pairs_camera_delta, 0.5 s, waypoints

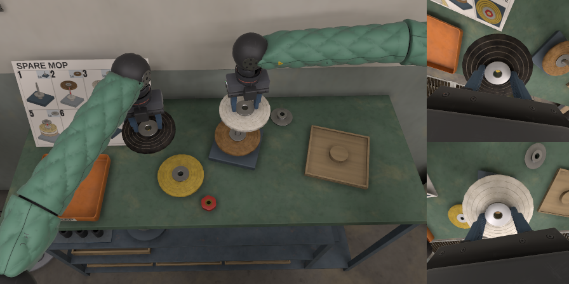R 92 -106 990, 1 53 85, 99 -13 7, 55. L -183 -46 946, 1 53 85, 99 -14 7, 55. Camera 1007, -1 -53 -85

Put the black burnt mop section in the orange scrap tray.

R: position x=-15 y=+7 z=+12 rotation rx=+0.1 ry=-0.2 rz=+0.1 grip=-10 | L: position x=-186 y=+50 z=-22 rotation rx=+0.0 ry=-0.2 rz=+0.0 grip=-10
